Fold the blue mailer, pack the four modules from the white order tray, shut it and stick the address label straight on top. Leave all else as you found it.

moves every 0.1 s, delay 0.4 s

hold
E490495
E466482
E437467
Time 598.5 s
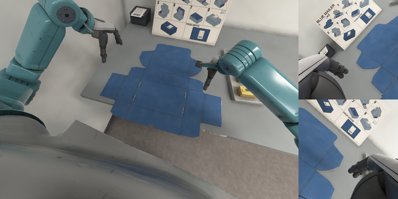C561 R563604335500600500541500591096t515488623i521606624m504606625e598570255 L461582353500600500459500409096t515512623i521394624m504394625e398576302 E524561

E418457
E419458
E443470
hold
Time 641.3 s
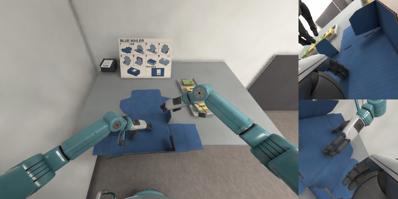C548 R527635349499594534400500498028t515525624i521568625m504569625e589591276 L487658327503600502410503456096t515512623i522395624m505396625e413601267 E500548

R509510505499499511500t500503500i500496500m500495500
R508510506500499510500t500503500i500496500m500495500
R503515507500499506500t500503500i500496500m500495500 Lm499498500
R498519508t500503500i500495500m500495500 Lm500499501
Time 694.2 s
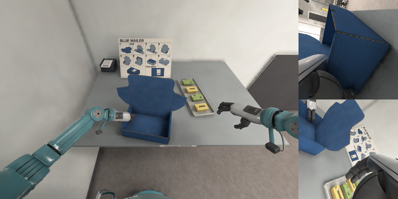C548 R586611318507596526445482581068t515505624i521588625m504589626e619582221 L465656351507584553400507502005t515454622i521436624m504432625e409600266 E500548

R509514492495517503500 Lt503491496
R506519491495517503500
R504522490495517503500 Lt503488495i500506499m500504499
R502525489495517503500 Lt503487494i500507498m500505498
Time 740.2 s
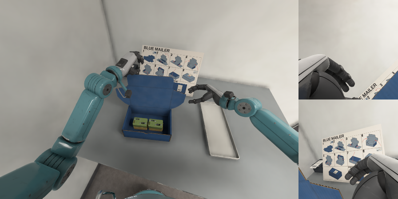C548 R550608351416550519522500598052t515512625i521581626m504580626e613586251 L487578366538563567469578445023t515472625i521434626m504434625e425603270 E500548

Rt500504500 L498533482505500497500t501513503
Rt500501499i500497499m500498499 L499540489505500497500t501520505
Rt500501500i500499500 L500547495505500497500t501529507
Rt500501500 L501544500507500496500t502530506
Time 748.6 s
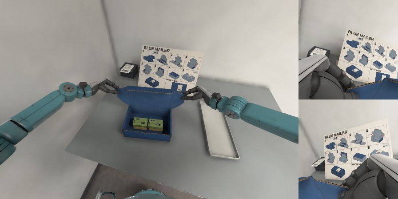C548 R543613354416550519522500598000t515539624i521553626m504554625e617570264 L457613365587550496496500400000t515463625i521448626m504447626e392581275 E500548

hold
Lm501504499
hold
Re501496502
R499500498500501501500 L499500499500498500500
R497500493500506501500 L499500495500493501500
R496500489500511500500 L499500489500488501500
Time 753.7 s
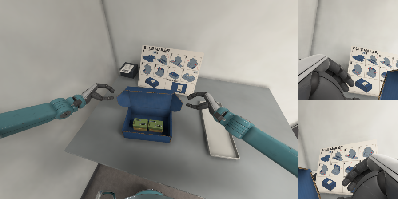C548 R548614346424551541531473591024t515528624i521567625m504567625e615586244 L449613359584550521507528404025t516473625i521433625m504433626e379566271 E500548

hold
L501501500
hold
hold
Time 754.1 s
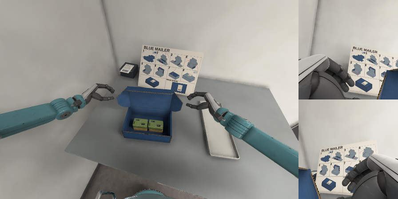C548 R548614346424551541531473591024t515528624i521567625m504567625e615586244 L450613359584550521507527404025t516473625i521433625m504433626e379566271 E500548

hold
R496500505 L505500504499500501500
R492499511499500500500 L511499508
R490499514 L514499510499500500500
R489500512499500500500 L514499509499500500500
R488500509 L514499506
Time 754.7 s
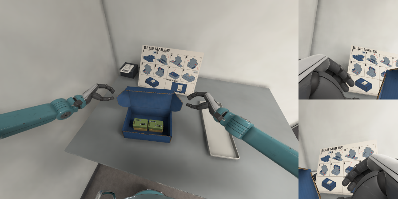C548 R548614346424551541531473591024t515528624i521567625m504567625e615587244 L450613359584550521507527404025t516473625i521433625m504433626e379566271 E500548

R487499507 L514500504
R488500503 L513501500
R489500499 L511500497
R491500496 L509499494
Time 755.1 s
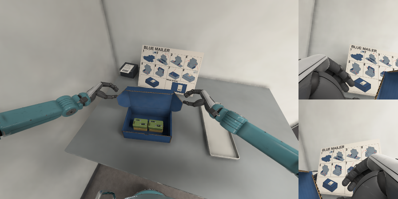C548 R545613351424551540531474591024t515528624i521567625m504567625e613587249 L455613363584551520507526404025t516473625i521433625m504433626e382567274 E500548

R492500494 L507500493
R492500493 L507500492t499500500
R492500494t500499500 L507500492
R492500495 L507500492
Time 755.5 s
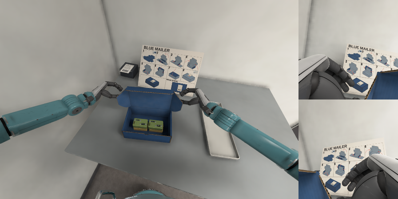C548 R540613353424551540531474591024t515528624i521567625m504567625e610589252 L460613363584551520507526404025t516473625i521433625m504433626e384571274 E500548

R491500495 L508501493
R490500496 L509501494t501501500
R490500497e497502503 L509501496t502501500
R493500499t502498500e498500503 L507500498
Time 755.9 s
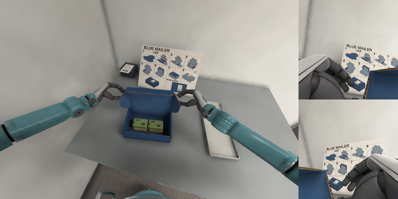C548 R536613350424551540531474591023t514528624i521567625m504567625e608591251 L463613360583551520507526404024t514472624i521433625m504433626e384576271 E500548

R497500500 Lt503502501
Rt503498500 Lt503503501
Rt503498501
Rt504498501 Lt503503501
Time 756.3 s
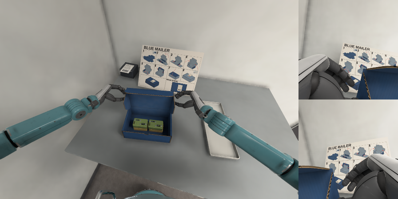C548 R532613349424551540531474591023t513528624i521567625m504567625e607592251 L466613357583551520507526404022t514471624i521433625m504433626e386581268 E500548

hold
Rt504498501 Lt503503501
hold
Lt503503500
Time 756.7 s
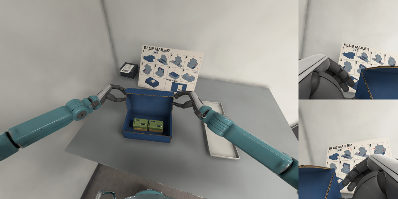C548 R532614349424551540531474591023t514528624i521567625m504567625e607593251 L467613357583552520507526404023t514472624i521433625m504433626e386581268 E500548

hold
R499500499 L501500499t503503500
R497500496501500500500 L502501497501500499500
R496501494502501500500 L503501495502501499500t504503501
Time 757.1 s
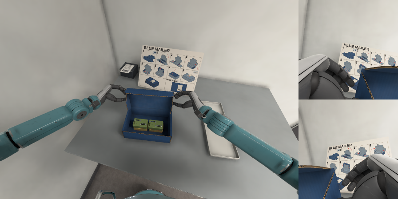C548 R532614349424551540531474591024t515527625i521567625m504567625e607593251 L467613357583551520507526404024t515472625i521433625m504433626e386581268 E500548

R494501495502501500500 L506501494
R493501496502500500500 L507501495502500500500t503502501
R493503491504500500500 L505504491504500499500
R495507485508500500500 L502507485508500499500
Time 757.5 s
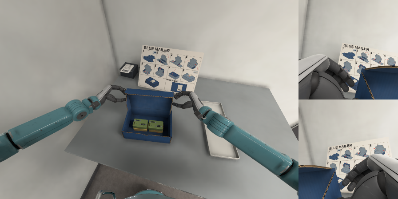C548 R532614348424551541531473591024t515527625i521567625m504567625e607593250 L467614356584551520507527404025t515473624i521433625m504433626e386581268 E500548

R495510479511500499500t502498500 L499511478511500498500t501501500
R495513475513500499500 L498514475513500498500
R495516474514500499500i500499500 L498516474513500498500
R495519475514500498500t501499500i500498500 L498518475513500498500t500499500i500503500
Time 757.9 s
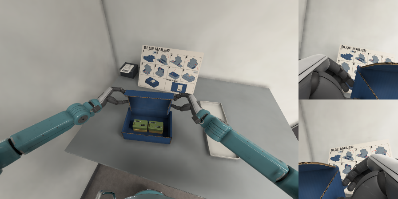C548 R530615345425549544531469590024t516527625i521567625m504567625e604597247 L468614353584549522506531405026t517474625i521433625m504433626e387585265 E500548

R496521477513500498500i500497500 L499520476514500498500
R496524479513500498500t501500500 L499523478514501498500i500504499
R496526481513500498500 L499526480513501498500t501499500i500505499
R496525484512500498500t501501500i500497499e448505485 L500525483512500499500
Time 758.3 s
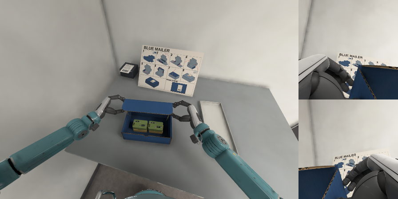C548 R528619336426542552531452582026t516526624i521568626m504567625e592607230 L467619344585543530508548412027t516474625i521431626m504433626e388592254 E500548

R497516490507500499500i500497499e468502494 L501516490507500499500i499505499
Re488501499
Rt501501500 L502502499500501500500
R498502500500500500500 Li500505499
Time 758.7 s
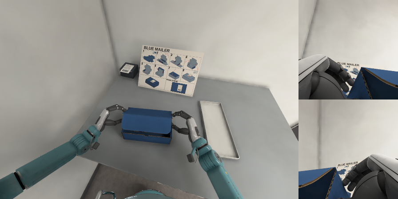C548 R527628328427533559529436571026t515526624i521567626m504567625e569613215 L466628336586533538509564423026t515473625i522432626m504433626e391597248 E500548

R498501500t502502500 Lt502499500
Rt502502500
R499500500t502499500i500501500m500503501 L501501499t502501500i500502499m500498500
R505499498t502495500i500505500m500506501 L495499498t502508500i500496499m500492500
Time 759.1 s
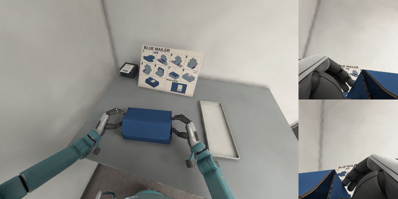C548 R527630326427531561529433569025t515526624i521566625m504567625e561613213 L466630334586531539509567426025t514473625i521433626m504433626e393599247 E500548

R511497495499499500500t502494500i500506500m500505500 L489497497499500500500t503515499i500488499m500487499
R515496494498499500500t501494500i500505500 L485495497498499500500t502520499i500483499m500487500
R515494495497500499500t500496500 L485493498498499501500i500488500
R509483500495500494500t499499500m500501500 L491479503498497508500t499504500i500495501
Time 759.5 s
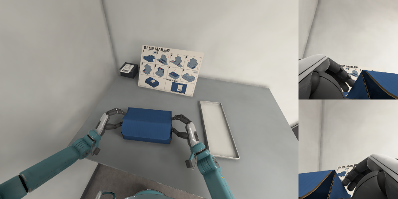C548 R527630326427531561529433568026t515526624i521567625m504568625e561613213 L465630334587531539509567426026t515474625i521433625m504432626e393599247 E500548

R502472505492501488500t499501500 L498464508498495514500t498498501
R499465508491502485500 L504455509498495518500t498496501
R498464508491502485500e589464546 L507455510499496519500
R499467509491501485500e575457559 L510455510499496519500
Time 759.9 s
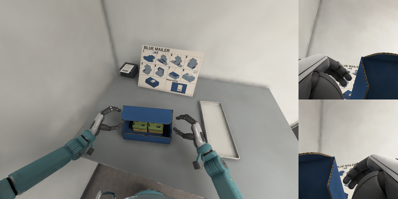C548 R533628324427535559527435571037t516520624i521573625m504572625e567612211 L460628333585534539509565425061t517493624i521417625m504418626e389596245 E500548

R500470509490501484500e555456561 L512457510498496519500
R502470509490501484500 L517459508498497519500e524517518
R501471510490501484500 L523461508498498519500
R501471512490500484500 L533466505497500519500
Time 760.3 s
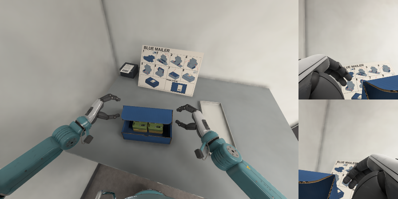C548 R532615327437556555516440579037t515521624i521573625m504573625e598603220 L461610338571555544497565424057t515490625i521417626m504418626e385594239 E500548

R501472513490499483500 L542472502496501518500
R501473514490499484500 L549484497495502516500
R501475516491498484500 L554496492495502514500
R501479518491496484500 L554507487495501513500
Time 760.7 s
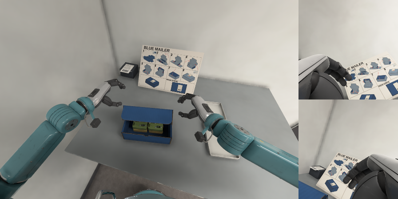C548 R533601331455577545503451587037t515521624i521573625m504573625e616584249 L471592341549575544481559421057t515489625i521417626m504418626e398601252 E500548

R502484520491495485500 L553513485496499513500
R504494524492492487500 L551518483496497514500e547499519
R506506527494489489500 L545518482496495514500e541494519
R506523528496486492500 L527512488498496509500e526494512
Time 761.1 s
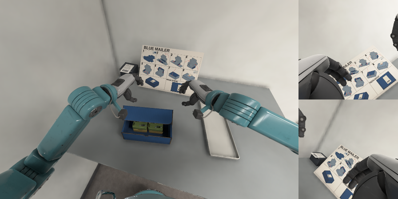C548 R535592337475591532490464593037t515521624i521573625m504573625e613576266 L492590338533587538467548418057t515489625i521417626m504418626e417602268 E500548

R505537525498484496500 L510504495499498503500e510498504
R503546521500483499500
R501550516500483501500
R499553512500484501500
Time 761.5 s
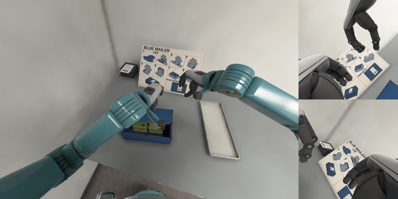C548 R537593346486597521474476593037t515521624i521573625m504573625e610571274 L508596331516592535464538415057t515489625i521417626m504418626e431601274 E500548

R496554509501484500500
R492553505501484498500
R489552501500484496500
R485548498499485493500e478508513
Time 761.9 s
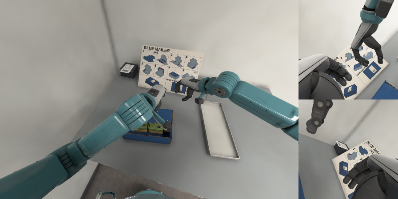C548 R538612354483597515452478585037t515521624i521573625m504573625e609573274 L509597331514593535465538414057t515489625i521417626m504418626e434601275 E500548

R483542496499486492500
R488525497500491494500
hold
R500501499500500499500
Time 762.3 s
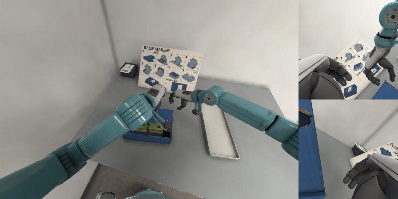C548 R534634355484598511433481571037t515521624i521573625m504573625e603577277 L509597331514593535465538414057t515489625i521417626m504418626e434601275 E500548

hold
hold
R500503498 L500508500
R500506495 L501516500
